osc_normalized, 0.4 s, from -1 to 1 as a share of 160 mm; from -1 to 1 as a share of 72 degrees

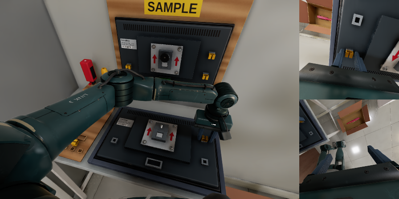R 305 -325 317, 0 0 -100, 0 -100 0, 110. L 480 -33 58, -1 -1 -100, -16 99 -1, 31. Base. Head 24 41. Camera 106 34 528, 69 31 -66, 41 -91 0

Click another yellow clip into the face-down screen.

[0.000, 0.000, 0.000, 0.000, 0.000, 0.000, -1.00, 0.001, 0.000, 0.050, 0.000, 0.000, 0.000, 0.43, 0.000, 0.000, 0.000, 0.000, 0.000]
